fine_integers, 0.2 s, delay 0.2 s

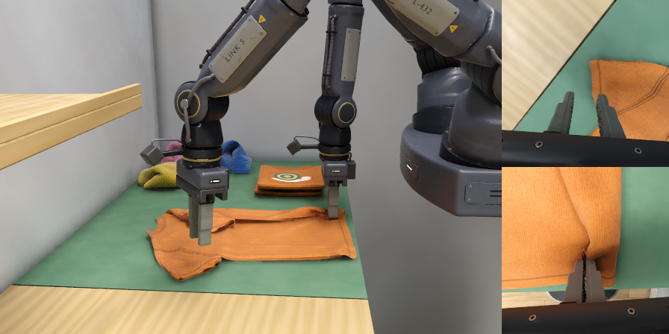R 321 -34 804, 0 0 -100, 6 -100 0, 2. L 550 265 862, 5 3 -100, 57 -82 0, 28. Base. Camera 355 1081 1192, 13 -96 -25, -99 -12 -2
32090,-3434,80446,31401,881,62,180,55016,26460,86210,-29826,-9382,-909,2777,0,0,0

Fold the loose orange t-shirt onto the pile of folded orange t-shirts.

31472,-3123,80896,31417,886,-84,47,55016,26442,86214,-29829,-9383,-908,2777,2,9,0
